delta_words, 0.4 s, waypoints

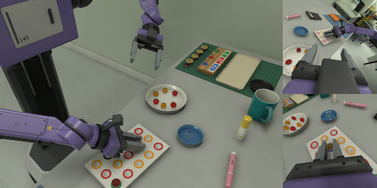R -10 578 439, 78 56 27, 33 1 -95, 22. L 12 435 682, -15 38 -91, -95 -32 2, 80. Camera 612, 0 65 76, 100 0 0

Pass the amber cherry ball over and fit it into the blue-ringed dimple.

R right 0 tipaway 0 open 12 L down 1 tipaway 0
